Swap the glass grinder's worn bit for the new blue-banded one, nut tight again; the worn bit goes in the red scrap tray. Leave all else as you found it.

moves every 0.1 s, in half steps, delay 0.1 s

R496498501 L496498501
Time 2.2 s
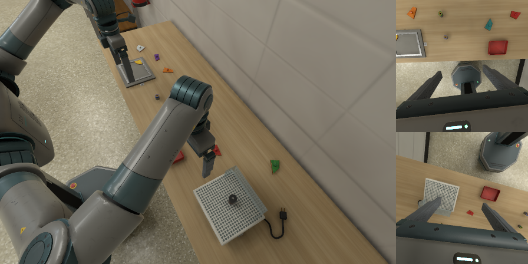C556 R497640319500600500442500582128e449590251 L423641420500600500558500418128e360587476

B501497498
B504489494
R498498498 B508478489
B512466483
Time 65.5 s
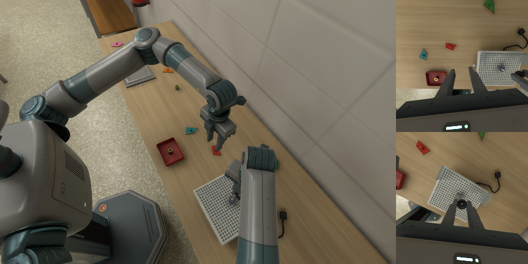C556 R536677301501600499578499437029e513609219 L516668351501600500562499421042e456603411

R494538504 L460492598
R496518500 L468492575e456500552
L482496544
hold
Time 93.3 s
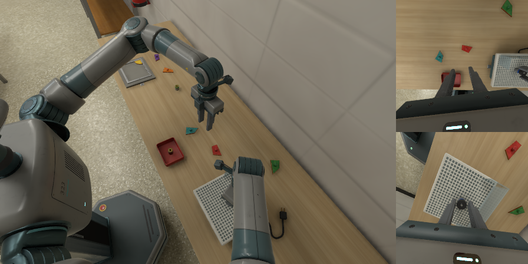C556 R535693303500600500560500580038e513602223 L508667371500600500562500421042e444603426

R498498498500358498500
R496498500500358500500
R498498500500360500500e506522499
R498498500498358500500
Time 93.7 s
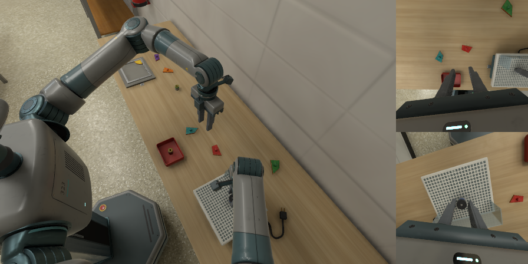C556 R534693302500600500481500598038e513606222 L508667371500600500562500421042e444603426

R498498500498358500500
R498498500498358500500e504518500
R498498500500360500500
R498498500500360500500
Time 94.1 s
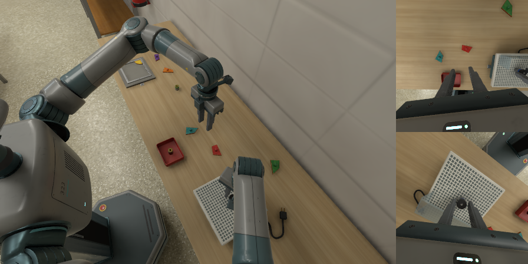C556 R534693302500600500414500552038e514609221 L508667371500600500562500421042e444603426

R496498500500358500500e504518500
R498500500500358500500
R498498498500358498500
R498498498500360498500e504518504
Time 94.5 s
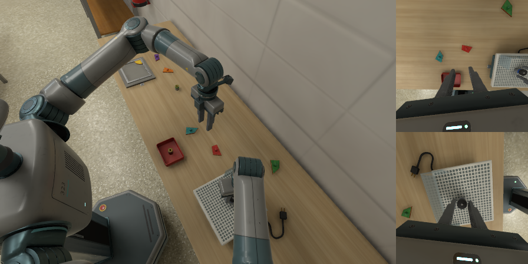C556 R535693302500600500404500471038e514612221 L508667370500600500562500421042e444603426

R498498500500358500500
R498498500500358500500e502508504
R498498500500358500500
R498498500500362500500
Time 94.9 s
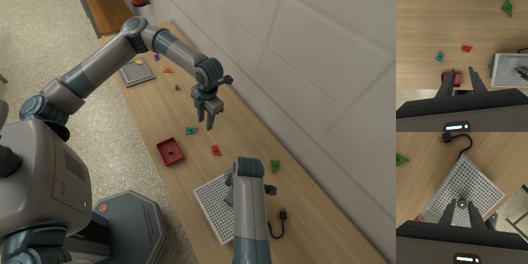C556 R535693302500600500467500406038e515615220 L508667371500600500562500421042e444603426

R496498500500368500500
R498498500500386500500e502510502
R498498500500424500500
R498498500500462498500
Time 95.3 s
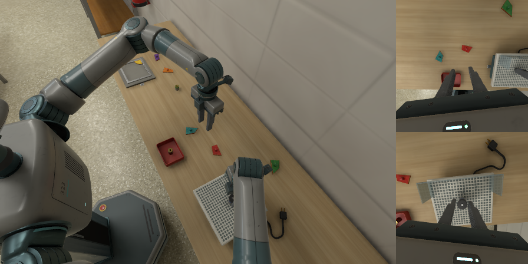C556 R534693302500600500533500406038e515617220 L508667371500600500562500421042e444603426

hold
R498498500500498500462
R498496500500500500500
hold
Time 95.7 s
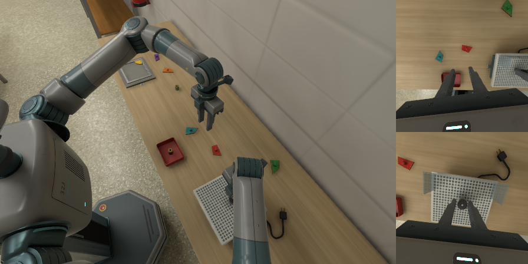C556 R535693302500600500548500412029e515617220 L508667371500600500562500421042e444603426

hold
R496498502500510500500
R496498500500544500500
R498498500500584500500
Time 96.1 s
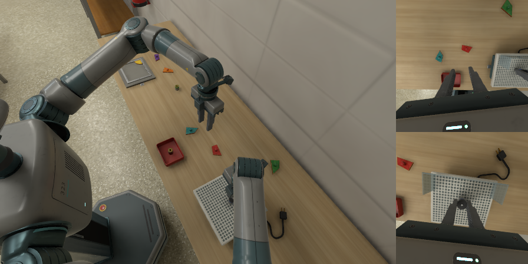C556 R535693302500600500546500411029e515616220 L509667370500600500562500421042e444603426

R498498500500616500500e501494506
R496498502500632500500
R496498502502638500500e499484506
R496498502502640500500
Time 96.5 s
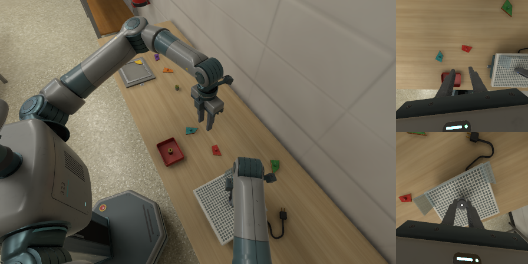C556 R535693302500600499471500404029e515615220 L508667370500600500562500421042e444603426

R496498502502640500500
R498498502502640498500
R498498502502640498500e499486506
R498498502502640498500
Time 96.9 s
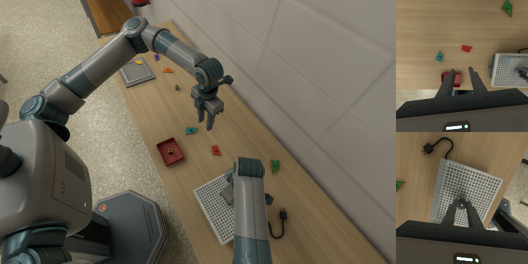C556 R535693302500600499415500447029e515613220 L509667370500600500562500421042e444603426

R498498502500642498500
R498498502500642498500e499486508
R498498502500640498500
R498498502500640498500
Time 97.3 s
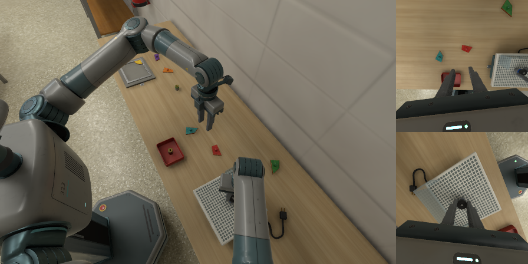C556 R535693302500600500404500527029e514611221 L508667370500600500562500421042e444603426

R498498502500640498500e499484508
R498498502500640498500
R498498502500640498500e497478510
R498498502500640498500
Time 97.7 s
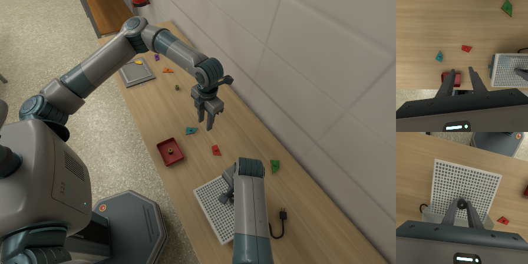C556 R535693302499600500464500593029e514607222 L508667370500600500562500421042e444603426

R498498502500634498500
R498498502500624498500e497482512
R498498502500606498500
R498498502500590498500
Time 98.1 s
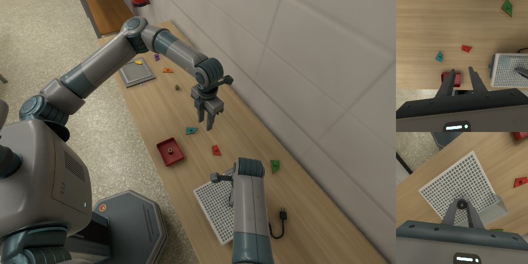C556 R535693302500600500530500596029e513605222 L508667370500600500562500421042e444603426

R498498502500570500500
R498498502500552500500
R498498502500532500500
hold
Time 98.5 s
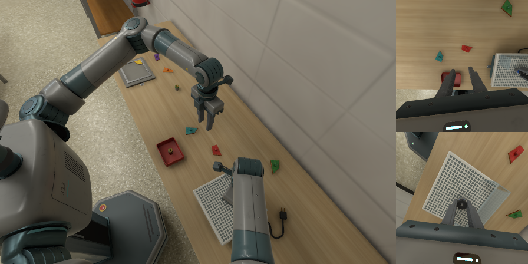C556 R534693302500600500564500577029e513603223 L508667370500600500562500421042e444603426

hold
hold
R498498500500500500500
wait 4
R498498500500500500514
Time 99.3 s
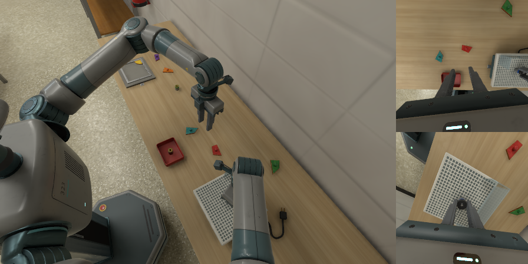C556 R534693302500600500567500574028e513603223 L508667370500600500562500421042e444603426

hold
hold
hold
R496490500500500500503
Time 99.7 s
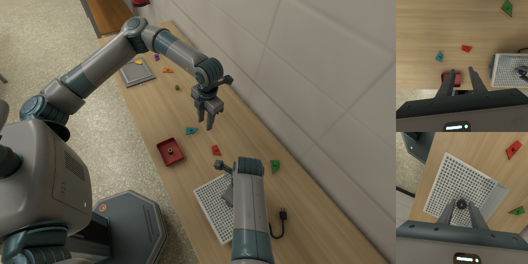C556 R535693302500600500567500574042e513603223 L508667371500600500562500421042e444603426

R498474500
R498448500500500500506
R498422500
R496402500500500500506
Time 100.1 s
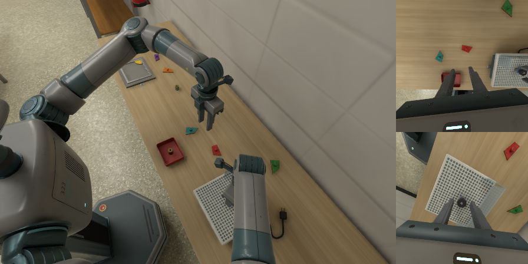C556 R535688302500600500567500574051e512601223 L509667371500600500562500421042e444603426

R496394500e482452500
R496400500500500500503e482454503
R498420500
R498446500
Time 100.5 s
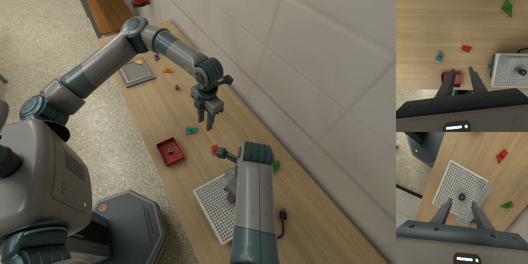C556 R534671302500600500567500574060e509593222 L508667371500600500562500421042e444603426

hold
R498488500
hold
hold
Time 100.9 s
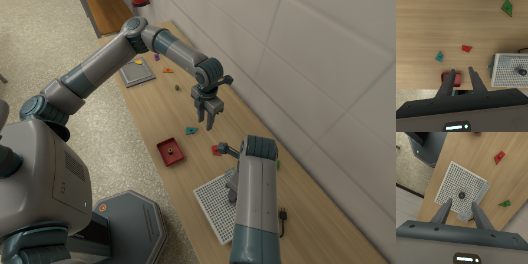C556 R535667302500600500567500574060e508591222 L509667371500600500562500421042e444603426

hold
hold
hold
hold
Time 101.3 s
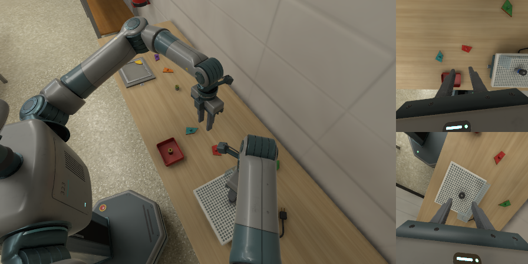C556 R534666302500600500567500574060e508590222 L508667371500600500562500421042e444603426

hold
hold
hold
hold
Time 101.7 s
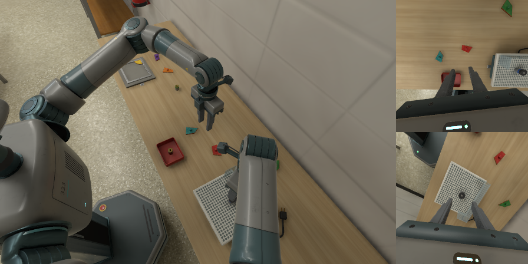C556 R534666302500600500567500574060e508590222 L508667371500600500562500421042e444603426

done
